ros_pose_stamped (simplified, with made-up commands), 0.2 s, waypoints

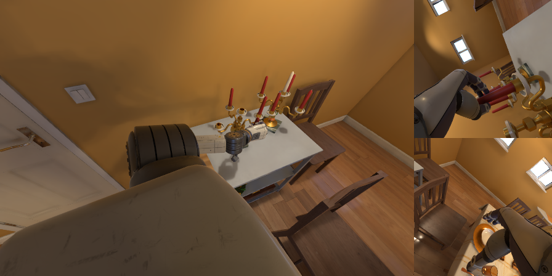R 487 -364 1315, 1 1 -100, 100 3 1, 96, tips 15 -12 123, 21 106 124, 4 106 125, -13 107 122, -28 104 102. L 508 447 1078, 54 79 -28, -83 56 0, 16, tips 13 -30 124, 24 -61 126, 6 -61 125, -11 -43 56, -22 -41 51. Base. Head 66 50. Camera 81 70 1600, 26 59 -77, 92 -40 0
right_pose: {position: {x: 0.4869, y: -0.3639, z: 1.3153}, orientation: {x: 0.695, y: 0.719, z: 0.010, w: 0.001}}
right_gripper: {position: 0.0960}
right_thumb: {thumb_x: 0.0150, thumb_y: -0.0120, thumb_z: 0.1231}
right_index: {index_x: 0.0211, index_y: 0.1056, index_z: 0.1242}
right_middle: {middle_x: 0.0040, middle_y: 0.1063, middle_z: 0.1253}
right_ring: {ring_x: -0.0125, ring_y: 0.1067, ring_z: 0.1216}
right_little: {little_x: -0.0281, little_y: 0.1044, little_z: 0.1022}
left_pose: {position: {x: 0.5078, y: 0.4467, z: 1.0778}, orientation: {x: -0.375, y: 0.708, z: 0.280, w: 0.529}}
left_gripper: {position: 0.0161}
left_thumb: {thumb_x: 0.0134, thumb_y: -0.0302, thumb_z: 0.1244}
left_index: {index_x: 0.0241, index_y: -0.0614, index_z: 0.1257}
left_middle: {middle_x: 0.0056, middle_y: -0.0614, middle_z: 0.1252}
left_ring: {ring_x: -0.0105, ring_y: -0.0431, ring_z: 0.0561}
left_little: {little_x: -0.0219, little_y: -0.0414, little_z: 0.0509}
base: {forward: 0.0000, left: 0.0000, turn_left: 0.000}
head: {pan: 1.159, tilt: 0.873}

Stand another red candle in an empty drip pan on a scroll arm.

right_pose: {position: {x: 0.4867, y: -0.3638, z: 1.3155}, orientation: {x: 0.695, y: 0.719, z: 0.010, w: 0.001}}
left_pose: {position: {x: 0.5077, y: 0.4475, z: 1.0776}, orientation: {x: -0.374, y: 0.709, z: 0.282, w: 0.528}}
left_gripper: {position: 0.0317}
left_thumb: {thumb_x: 0.0139, thumb_y: -0.0227, thumb_z: 0.1244}
left_index: {index_x: 0.0241, index_y: -0.0704, index_z: 0.1257}
left_middle: {middle_x: 0.0056, middle_y: -0.0708, middle_z: 0.1253}
left_ring: {ring_x: -0.0105, ring_y: -0.0426, ring_z: 0.0591}
left_little: {little_x: -0.0214, little_y: -0.0394, little_z: 0.0529}
head: {pan: 1.157, tilt: 0.872}
